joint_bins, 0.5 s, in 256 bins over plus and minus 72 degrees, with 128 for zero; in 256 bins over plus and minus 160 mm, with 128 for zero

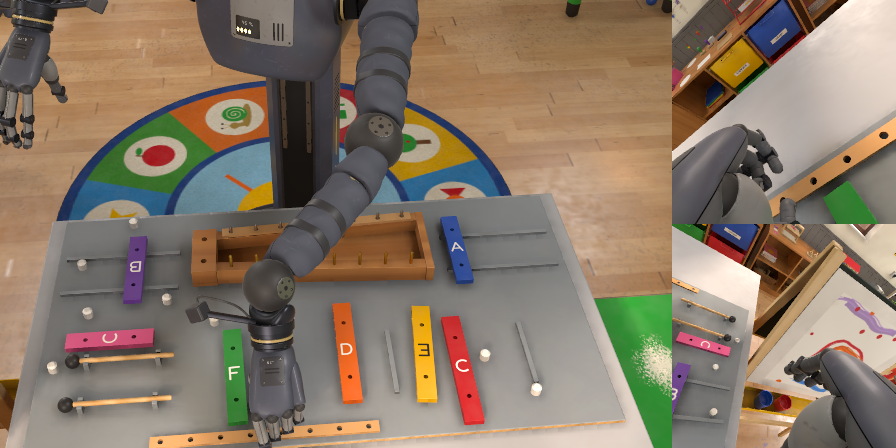R joints 87 52 -56 115 69 -100 54, 518 -220 297, 0 0 -100, 100 0 0, 96, tips 15 -12 123, 21 106 124, 4 106 125, -13 107 122, -28 104 102. L joints 76 13 -74 32 46 -57 48, 790 232 32, 0 0 -100, -93 -36 0, 16, tips 17 -25 107, 17 -69 108, 6 -44 75, -10 -40 66, -21 -39 60. Torso joints 635. Camera 1389 499 1104, -68 -19 -71, -28 96 1

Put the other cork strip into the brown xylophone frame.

128 128 128 128 128 128 128 255 128 128 128 128 128 128 128 128 128 128 128 128 128 128 128 124 124 129 118 127 135 126 43 128 128 128 128 128 128 128 128 128 128 128 128 128 128 128 128
